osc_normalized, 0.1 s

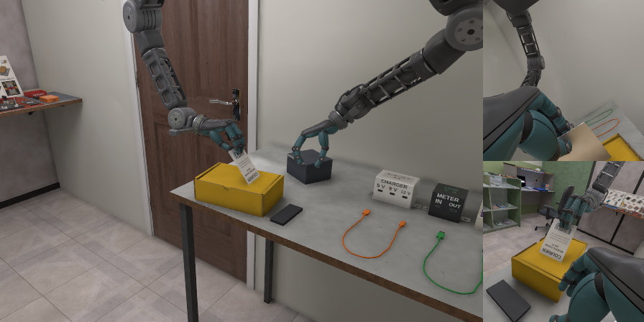R 156 -110 124, -37 1 -93, -15 99 7, 36, tips 15 21 124, 21 72 125, 4 73 125, -13 73 122. L 67 86 155, -5 -69 -72, -1 72 -69, 0, tips 14 -41 123, 23 -52 124, 5 -53 124, -10 -43 56. Base. Camera -846 -398 539, 82 42 -37, 46 -89 0

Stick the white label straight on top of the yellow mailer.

[0.000, 0.000, 0.000, 0.000, 0.000, 0.000, 0.25, 0.000, 0.000, 0.000, 0.000, 0.000, 0.000, 0.000, 0.000, 0.000, 0.000, 0.000, 0.000, 0.000, 0.029, -0.030, -0.012, 0.002, 0.000, 1.00, 0.000, 0.000, 0.000, 0.000, 0.000, 0.000, 0.000, 0.000, 0.000, 0.000, 0.000, 0.000, 0.000, 0.000, 0.000]
